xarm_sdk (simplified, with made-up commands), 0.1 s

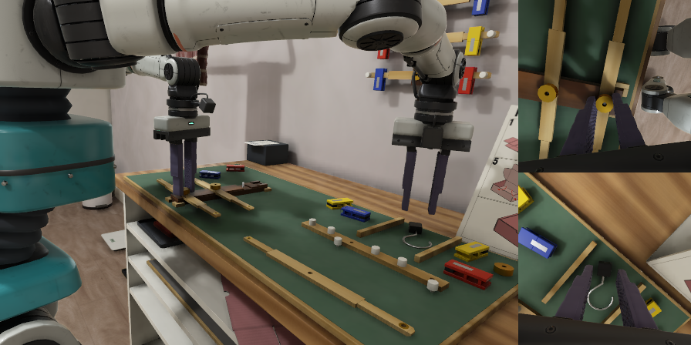R 540 -492 68, 5 2 -100, 32 -95 0, 36. L 335 -34 44, 1 0 -100, -100 -9 -1, 25. Base. Camera -180 -663 279, 76 61 -23, 63 -78 4
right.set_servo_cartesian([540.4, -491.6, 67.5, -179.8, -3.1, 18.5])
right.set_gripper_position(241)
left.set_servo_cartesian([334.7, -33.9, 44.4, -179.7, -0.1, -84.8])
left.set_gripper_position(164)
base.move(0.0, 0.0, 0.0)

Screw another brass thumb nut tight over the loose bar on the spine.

right.set_servo_cartesian([540.4, -491.3, 67.3, -179.8, -3.1, 18.5])
left.set_servo_cartesian([334.6, -33.7, 44.4, -179.7, -0.2, -88.1])
left.set_gripper_position(0)
base.move(-0.2, 0.0, 0.0)
